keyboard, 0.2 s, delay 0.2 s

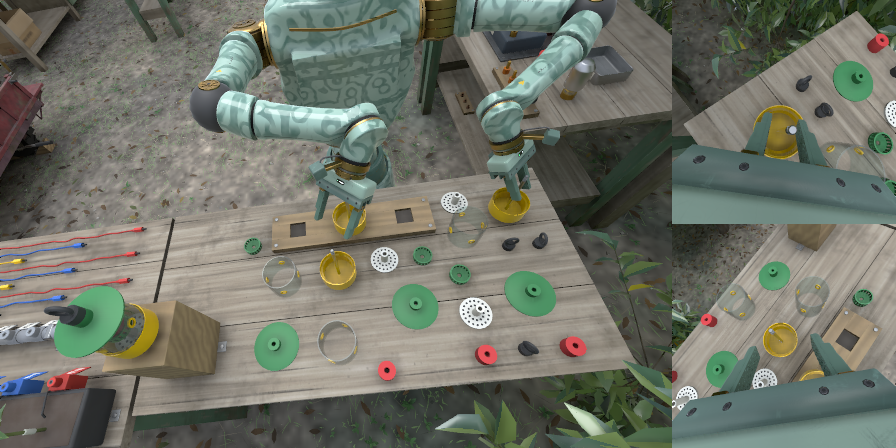R -76 568 336, -36 82 -45, -79 -1 62, 72. L 375 659 451, 40 82 -41, -71 0 -70, 34. Base. Camera 1581, -11 86 50, 99 12 0

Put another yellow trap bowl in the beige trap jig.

R> a4 s11 e1 L> x34
